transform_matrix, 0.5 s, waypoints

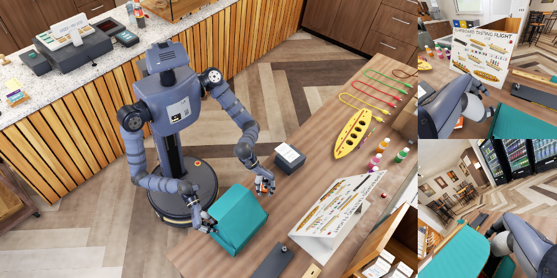R 640 -165 120, 77 50 -41, 54 -84 0, 0, tips 16 37 124, 16 53 126, 6 44 63, -10 43 56, -22 41 51. L 657 89 181, 46 -35 -82, -62 -79 -1, 14, tips 15 -26 124, 15 -67 126, 6 -44 74, -10 -40 65, -21 -39 60. Base. Camera 1026 -455 1349, -51 35 -78, 59 81 -2
right matrix: 0.342 0.544 0.766 0.640 0.220 -0.839 0.498 -0.165 0.914 -0.001 -0.406 0.120; gripper: 0.000; thumb: 0.016 0.037 0.124; index: 0.016 0.053 0.126; middle: 0.006 0.044 0.063; ring: -0.010 0.043 0.056; little: -0.022 0.041 0.051
left matrix: 0.640 -0.618 0.457 0.657 -0.507 -0.786 -0.353 0.089 0.578 -0.006 -0.816 0.181; gripper: 0.014; thumb: 0.015 -0.026 0.124; index: 0.015 -0.067 0.126; middle: 0.006 -0.044 0.074; ring: -0.010 -0.040 0.065; little: -0.021 -0.039 0.060
base: 0.000 0.000 0.000

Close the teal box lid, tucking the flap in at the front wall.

right matrix: 0.345 0.547 0.763 0.640 0.221 -0.837 0.500 -0.165 0.912 -0.004 -0.410 0.119; thumb: 0.015 0.046 0.121; index: 0.018 0.041 0.121; middle: 0.006 0.045 0.063; ring: -0.011 0.044 0.055; little: -0.021 0.041 0.052
left matrix: 0.631 -0.743 0.223 0.702 -0.701 -0.670 -0.245 0.011 0.331 -0.002 -0.944 0.170; ring: -0.010 -0.040 0.066
